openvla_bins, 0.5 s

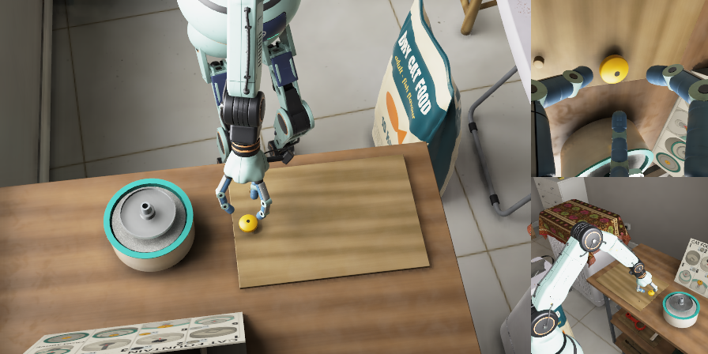R -38 61 1740, 2 79 61, -32 58 -75, 62, tips 0 -39 146, 34 19 146, -34 19 147. Base. Camera 1622, -1 -50 -87

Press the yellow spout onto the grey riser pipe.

129 146 140 192 127 127 111 128 128 128 128 128 128 128 128 128 128 128 128
